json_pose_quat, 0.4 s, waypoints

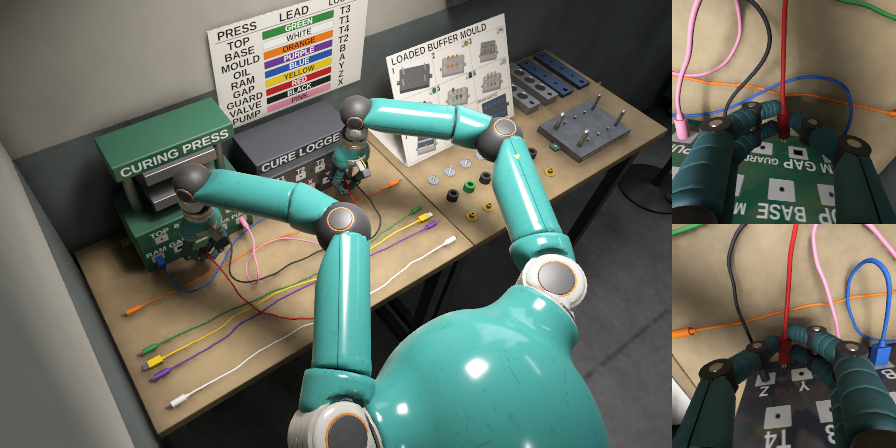R 610 -169 73, 3 0 -100, 13 99 1, 5, tips 0 -11 145, 12 11 146, -12 12 147. L 609 210 73, 5 2 -100, -16 99 1, 6, tips 0 12 145, 12 -10 146, -12 -12 146. Base. Camera -78 385 1025, 50 -38 -78, -56 -83 5
{"right": {"position": [0.610, -0.169, 0.073], "rotation": [0.015, 0.065, 0.998, 0.002], "gripper": 0.005, "thumb": [0.000, -0.011, 0.145], "index": [0.012, 0.011, 0.146], "middle": [-0.012, 0.012, 0.147]}, "left": {"position": [0.609, 0.210, 0.073], "rotation": [0.027, -0.081, 0.996, 0.009], "gripper": 0.006, "thumb": [0.000, 0.012, 0.145], "index": [0.012, -0.010, 0.146], "middle": [-0.012, -0.012, 0.146]}, "base": [0.000, 0.000, 0.000]}

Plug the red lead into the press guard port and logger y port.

{"right": {"position": [0.641, -0.157, 0.052], "rotation": [0.018, -0.019, 1.000, 0.005], "gripper": 0.000, "thumb": [0.000, 0.011, 0.133], "index": [0.012, -0.006, 0.139], "middle": [-0.012, -0.008, 0.138]}, "left": {"position": [0.639, 0.195, 0.051], "rotation": [0.032, -0.004, 0.999, 0.002], "gripper": 0.000, "thumb": [0.000, -0.002, 0.138], "index": [0.012, 0.000, 0.141], "middle": [-0.012, 0.001, 0.141]}}
